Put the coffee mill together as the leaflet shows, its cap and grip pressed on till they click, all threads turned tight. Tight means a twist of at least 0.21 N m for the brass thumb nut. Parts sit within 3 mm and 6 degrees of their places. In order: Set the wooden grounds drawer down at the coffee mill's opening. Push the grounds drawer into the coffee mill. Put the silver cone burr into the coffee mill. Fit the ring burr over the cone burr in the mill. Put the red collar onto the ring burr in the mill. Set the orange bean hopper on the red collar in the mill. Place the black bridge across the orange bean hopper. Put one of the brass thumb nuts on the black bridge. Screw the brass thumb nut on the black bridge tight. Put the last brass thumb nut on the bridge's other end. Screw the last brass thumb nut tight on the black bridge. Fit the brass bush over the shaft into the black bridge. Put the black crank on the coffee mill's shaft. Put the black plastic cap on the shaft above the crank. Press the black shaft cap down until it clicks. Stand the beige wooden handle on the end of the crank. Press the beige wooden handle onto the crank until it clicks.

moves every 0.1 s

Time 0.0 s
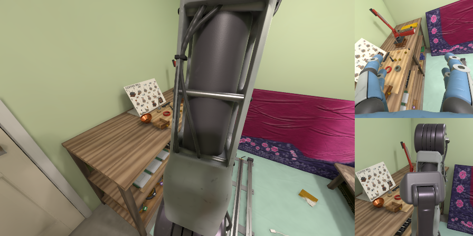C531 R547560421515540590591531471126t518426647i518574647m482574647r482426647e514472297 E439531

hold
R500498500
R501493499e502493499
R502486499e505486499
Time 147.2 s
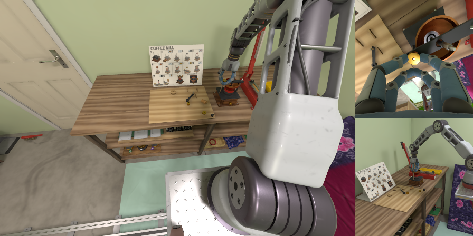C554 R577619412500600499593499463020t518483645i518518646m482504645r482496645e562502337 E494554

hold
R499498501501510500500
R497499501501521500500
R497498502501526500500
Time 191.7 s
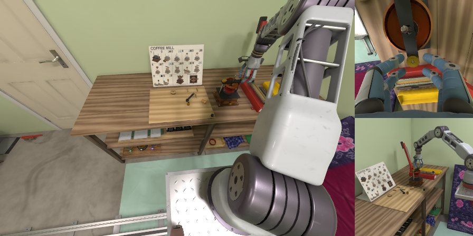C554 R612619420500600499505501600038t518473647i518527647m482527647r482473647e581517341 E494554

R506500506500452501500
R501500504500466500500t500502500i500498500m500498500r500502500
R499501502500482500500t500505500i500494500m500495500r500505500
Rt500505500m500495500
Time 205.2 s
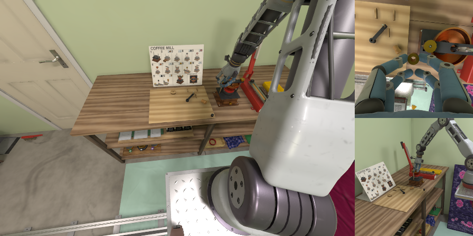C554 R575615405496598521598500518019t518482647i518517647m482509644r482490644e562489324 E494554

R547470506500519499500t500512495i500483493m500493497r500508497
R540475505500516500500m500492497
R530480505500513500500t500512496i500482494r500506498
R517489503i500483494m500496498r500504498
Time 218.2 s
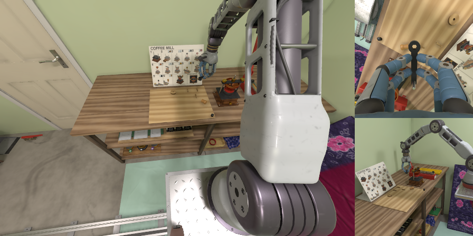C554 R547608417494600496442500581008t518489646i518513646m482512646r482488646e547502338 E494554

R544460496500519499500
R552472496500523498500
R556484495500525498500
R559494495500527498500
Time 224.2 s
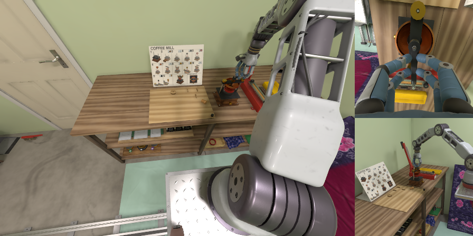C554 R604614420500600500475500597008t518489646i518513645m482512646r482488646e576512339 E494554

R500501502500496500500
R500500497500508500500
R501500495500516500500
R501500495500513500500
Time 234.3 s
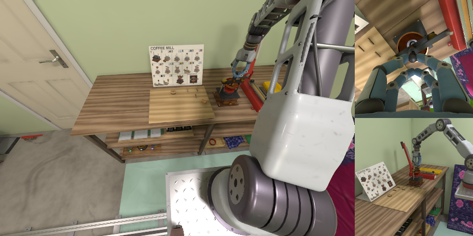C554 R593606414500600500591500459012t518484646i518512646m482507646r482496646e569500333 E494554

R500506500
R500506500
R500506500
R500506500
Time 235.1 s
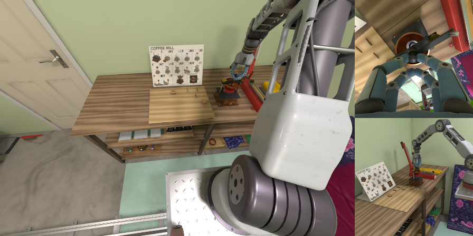C554 R593611414500600500591500459011t518485645i518512646m482507646r482496646e570502335 E494554

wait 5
Rt500505498i500492497m500492496r500508496
R500500500t500501499i500498499m500498499r500502499
Rt500499500i500501500m500501500r500499500
hold
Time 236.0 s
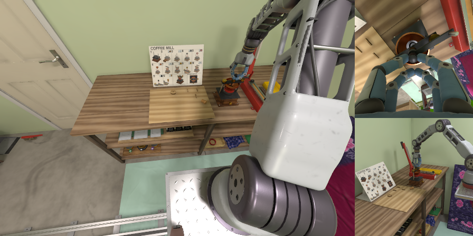C554 R593610414500600500591500459015t518483645i518514646m482509646r482494647e570502334 E494554

Ri500501500m500501500r500499500
Rt500499500i500501500
Rt500496500i500504500m500503500r500497500
Rt500493500i500506500m500508500r500492500
Rt500495501i500505500m500510500r500489500
Rm500508500r500489500
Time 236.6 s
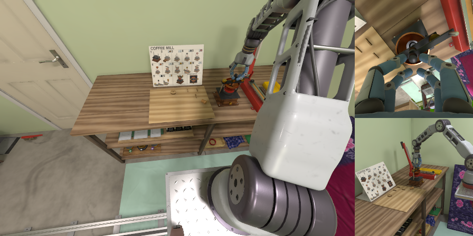C554 R593610414500600500591500459026t518477646i518519646m482515646r482487647e570502334 E494554

Rt500500501m500505500r500492500
Rt500502500
hold
Rt500502500
hold
R500498500
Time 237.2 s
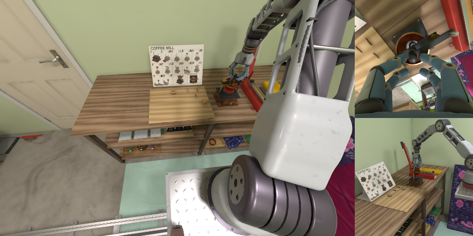C554 R593610414500600500591500459025t518479646i518520646m482520646r482480647e570502334 E494554

R500492500
R500487500t500502500i500499500m500498500r500502500
R499486500500501499500t500505500i500496500m500495500r500505500
R498490501
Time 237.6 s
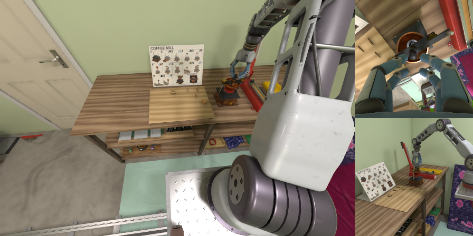C554 R593606414500600500591500459022t518481647i518519646m482518647r482481647e569500333 E494554

R498494501t500505500i500496501m500495500r500505500
Rt500505500i500496500m500495500r500505500
Rt500505500i500496500m500495500r500505500
Rt500505500i500495500m500495500r500505500
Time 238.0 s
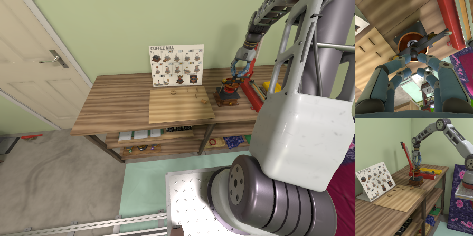C554 R592605414500600500591500459010t518488647i518514646m482512647r482487647e569500333 E494554

Rt500505500i500495500m500495500r500505500
Rt500505500i500495500m500495500r500505500
R500501500t500505500i500495500m500495500r500505500
R500503500i500495500m500496500r500504500
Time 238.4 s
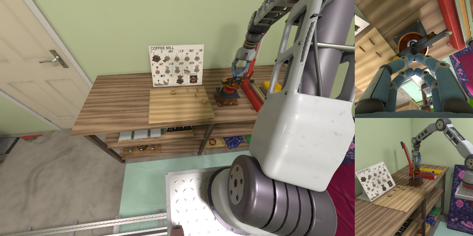C554 R592605414500600500591500459000t518494647i518509647m482507647r482493647e569500333 E494554

R500505500t500501499m500498499r500502499
R500506500t500513493i500481490m500480489r500520489
R500506500t500516492i500478488m500477488r500523488
R500508500t500510496i500486494m500486494r500514494
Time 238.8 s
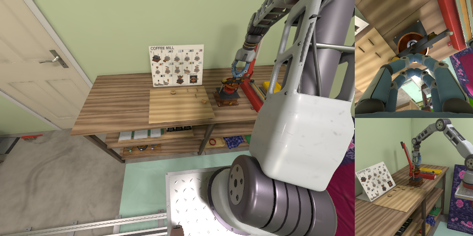C554 R592606414501600501591500458000t518496646i518507646m482505646r482495646e569500333 E494554

R500510499t500506498i500492497m500491497r500509497
R500513499m500491496r500509496
R500515499
R499517498
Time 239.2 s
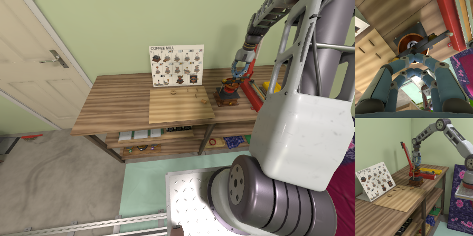C554 R593606415501600502591500459000t518495646i518508646m482506647r482494647e569500333 E494554

R500500500499500500500
hold
hold
Rt500506497i500489495m500489495r500511495
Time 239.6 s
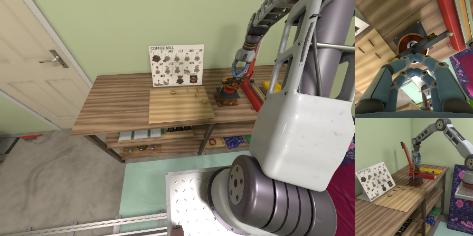C554 R593606414501600501591499459000t518496646i518508647m482506647r482494647e569500333 E494554

Ri500491496m500491496r500510496
hold
R499498499499499500500t500504498i500492497m500492496r500509496
R498489498499495499500t500496499i500501498m500501498r500499498
R496483499500489497500t500483501i500514500m500515500r500485500
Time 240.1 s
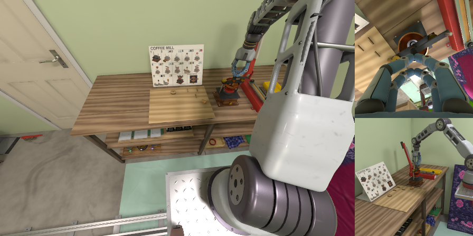C554 R592603414502600500593498463000t518493646i518508646m482507646r482493646e568499333 E494554

R492486498502478493500t500477500i500521500m500522500r500478500
R489496498503469490500m500520501r500480501
R487499497502465489500
R487500497501464489500t500497500r500495500
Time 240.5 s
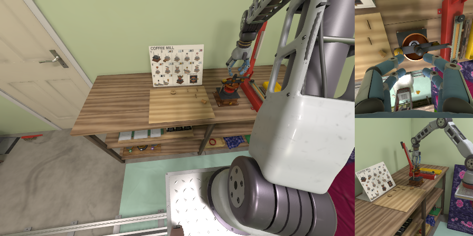C554 R588601413514599507599485505040t518472646i518528646m482528647r482472647e562494329 E494554

R487500497501463489500
R488500496501463489500
R487501497500463489500
R487500497500463489500
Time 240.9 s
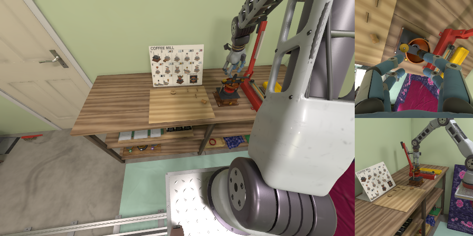C554 R583601412524595518579470554041t518471646i518528646m482529647r482471647e557488324 E494554

R488500497500464489500
R488500496500464489500
R488500496499464489500
R488500496499463489500
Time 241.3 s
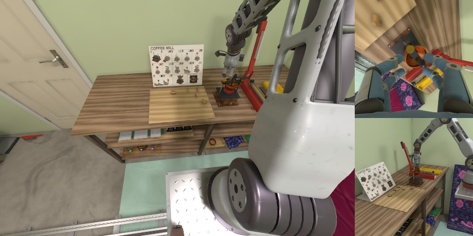C554 R578601411526591531536461585041t518471646i518529646m482529647r482471647e553484320 E494554

R488500497499463488500
R488500497499464488500
R488500497499464488500
R488500497499464488500
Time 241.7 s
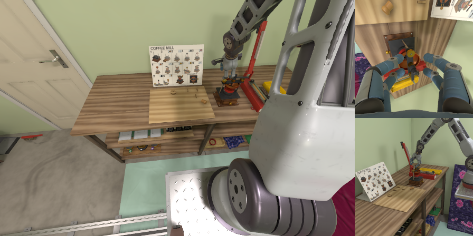C554 R573601410524588541488460591041t518471646i518529646m482529647r482471647e552481316 E494554

R488500497500464488500
R488501497500465489500
R489501496501467490500
R490502497501470490500
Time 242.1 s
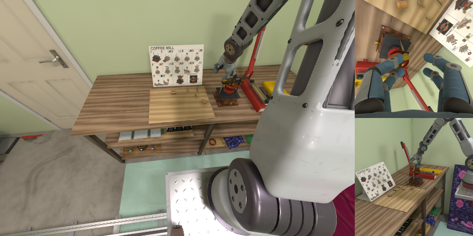C554 R568601409513584553436467569041t518471646i518529646m482529647r482471647e552479313 E494554

R492504497501475492500
R494505498500482494500
R497504499500490497500
hold
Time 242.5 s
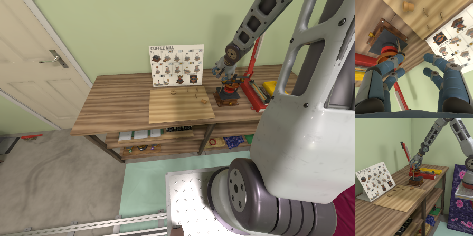C554 R565602409508583556419472552041t518471646i518529646m482529647r482471647e553479312 E494554

hold
hold
R501500500500503502500
R502500501500506503500
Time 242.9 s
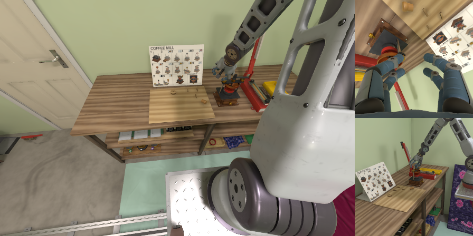C554 R566602409508583556421471555041t518471646i518529646m482529647r482471647e553479313 E494554

R502500501499507504500
R502500501499506504500
R503500500498507505500
R506499501497515510500
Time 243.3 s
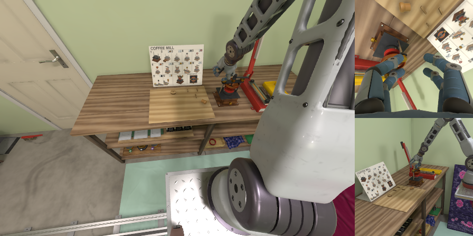C554 R567603409510584554430468563041t518471646i518529646m482529647r482471647e553479313 E494554

R509499503496524516500
R512498504496532520500
R512499504495535520500
R512499503495535518500
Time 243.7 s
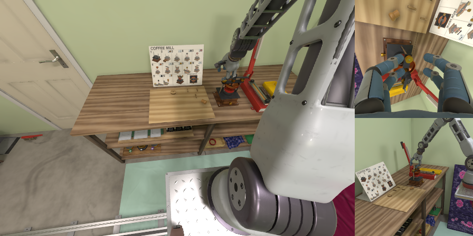C554 R572602410508589544474459587041t518471646i518529646m482529647r482471647e555481315 E494554

R512499503495535517500
R513499503496535515500
R513499504495536514500
R512499504495536514500
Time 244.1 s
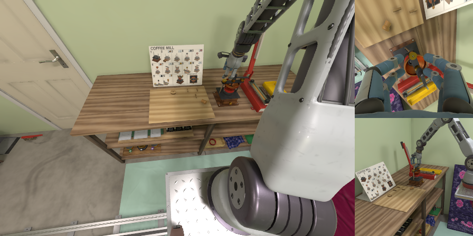C554 R577602411507594534529465589041t518471646i518529646m482529647r482471647e558483317 E494554

R512499503495536513500
R513499503495536512500
R513499504495537511500
R513500504495537510500
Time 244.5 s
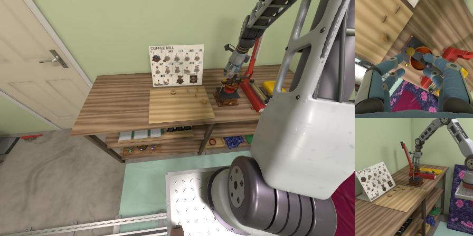C554 R582602412506597524575480564041t518471646i518529646m482529647r482471647e561486321 E494554

R512499503495537509500
R512500503494538508500
R512499503494538507500
R513500504494538506500
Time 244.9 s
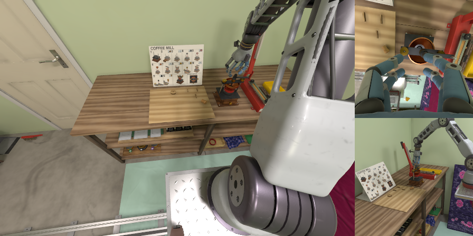C554 R587601413504599513598494517041t518471646i518529646m482529647r482471647e564491325 E494554

R513499504494538505500
R512499503494538504500
R511499503494535503500
R504500501497512497500
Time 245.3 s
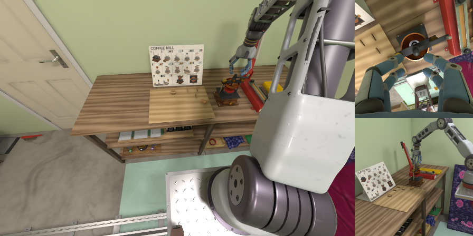C554 R592601414502600503595499468041t518471646i518529646m482529647r482471647e567496330 E494554

R494501499500485491500
R487499497502469488500
R487500497502464488500
R487500497501463488500
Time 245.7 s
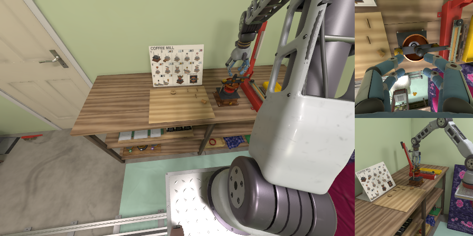C554 R588601413515599508599485503041t518471646i518529646m482529647r482471647e562493328 E494554

R486500497501463488500
R487500497500463488500
R487500497500463488500
R488501497499463488500
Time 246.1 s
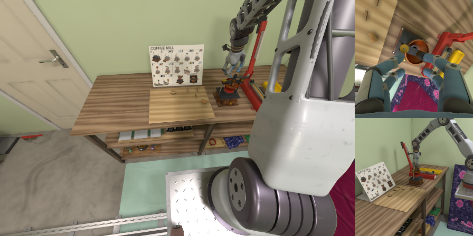C554 R582601412526594521575467557041t518471646i518529646m482529647r482471647e556488324 E494554

R487500496499463488500
R488500496499463489500
R488500497499463489500
R488501497499464488500
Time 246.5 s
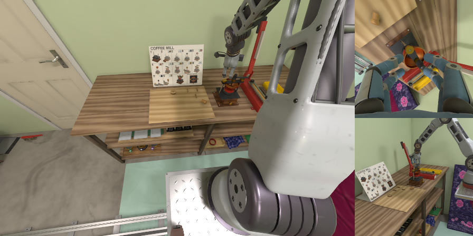C554 R577601411527590534529459586041t518471646i518529646m482529647r482471647e553484319 E494554

R488500497499464488500
R488500496499463488500
R488500497499463488500
R487501497499464488500
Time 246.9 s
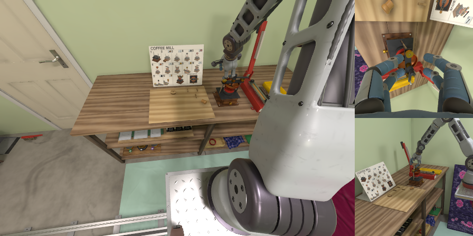C554 R572601411522586546474460588041t518471646i518529646m482529647r482471647e552481315 E494554

R488501497500464488500
R488501496501464487500
R489501496501465488500
R491502498500474491500
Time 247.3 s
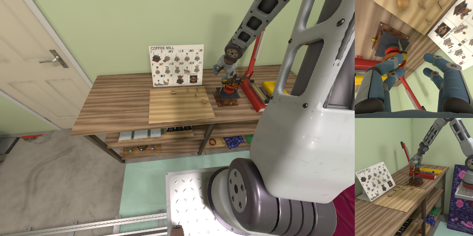C554 R567601409512583555429468563041t518471646i518529646m482529647r482471647e552479313 E494554

R496503499500484495500
R497504499500490497500
R497505498500492498500
R497504499500492498500
